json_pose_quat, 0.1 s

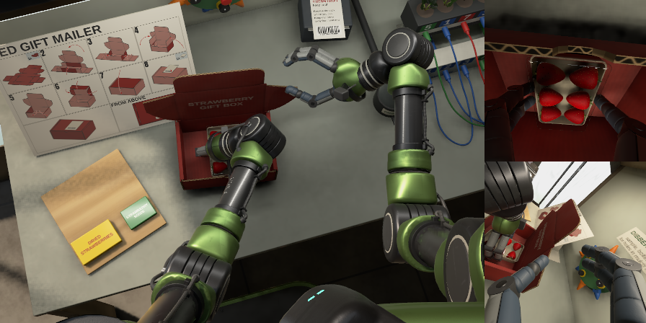R 574 -162 1049, 45 86 -24, 61 -11 78, 49, tips 0 -34 145, 12 33 146, -12 32 147. L 526 -2 826, 24 -4 -97, 16 99 0, 88, tips 0 53 145, 12 -53 147, -12 -53 147. Base. Camera 88 78 2168, 29 -8 -95, -27 -96 0
{"right": {"position": [0.574, -0.162, 1.049], "rotation": [0.045, -0.419, -0.667, -0.615], "gripper": 0.049, "thumb": [0.000, -0.034, 0.145], "index": [0.012, 0.033, 0.146], "middle": [-0.012, 0.032, 0.147]}, "left": {"position": [0.526, -0.002, 0.826], "rotation": [0.121, 0.078, 0.990, -0.008], "gripper": 0.088, "thumb": [0.000, 0.053, 0.145], "index": [0.012, -0.053, 0.147], "middle": [-0.012, -0.053, 0.147]}, "base": [0.000, 0.000, 0.000]}

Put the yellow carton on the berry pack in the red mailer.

{"right": {"position": [0.574, -0.162, 1.050], "thumb": [0.000, -0.033, 0.145], "middle": [-0.012, 0.033, 0.147]}, "left": {"gripper": 0.094, "thumb": [0.000, 0.056, 0.145], "index": [0.012, -0.055, 0.147], "middle": [-0.012, -0.055, 0.147]}}
